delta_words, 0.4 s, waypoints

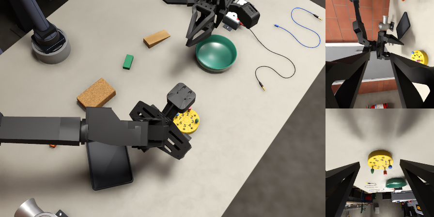R 54 741 297, 35 85 39, -73 -1 68, 66. L 93 622 475, -50 14 -85, 10 99 11, 34. Camera 807, 4 90 43, 100 -4 0

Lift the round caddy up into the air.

R right 12 down 11 away 2 tipaway 1 ccw 6 tipright 2 L down 3 away 1 tipnear 6 ccw 2 tipleft 5
